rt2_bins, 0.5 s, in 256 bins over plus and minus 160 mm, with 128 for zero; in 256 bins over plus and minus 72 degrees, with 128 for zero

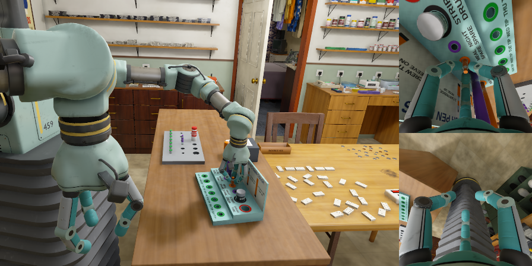R 391 -322 302, 1 0 -100, -95 -32 -1, 43, tips 0 -29 147, 26 15 147, -25 15 146. L 579 265 68, -3 13 -99, -93 -36 -2, 15, tips 0 15 146, 14 -7 146, -14 -8 146. Base. Camera 579 -617 592, -14 92 -37, 98 17 4

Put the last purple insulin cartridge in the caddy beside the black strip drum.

0 128 128 128 128 128 128 178 128 128 128 128 128 128 128 128 128 127 129 200 128 128 128 214 128 131 129 130 126 129 126 126 128 128 128 128
